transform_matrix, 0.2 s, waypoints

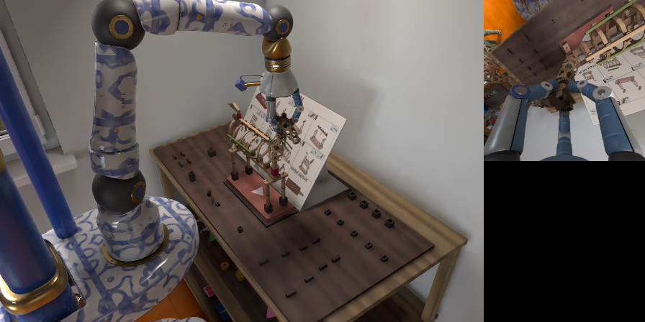R 470 -75 346, 4 0 -100, 93 37 4, 20, tips 0 -19 146, 12 7 145, -17 10 146. Base. Camera -118 -703 833, 48 66 -57, 78 -62 -6
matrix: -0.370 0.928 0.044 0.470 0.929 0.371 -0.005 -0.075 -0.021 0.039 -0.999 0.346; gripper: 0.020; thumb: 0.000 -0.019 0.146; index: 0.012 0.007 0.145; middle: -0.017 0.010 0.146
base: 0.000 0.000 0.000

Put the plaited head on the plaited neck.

matrix: -0.370 0.928 0.043 0.470 0.929 0.371 -0.005 -0.075 -0.020 0.038 -0.999 0.339; gripper: 0.005; thumb: 0.000 -0.009 0.141; index: 0.000 0.001 0.139; middle: -0.003 -0.001 0.137
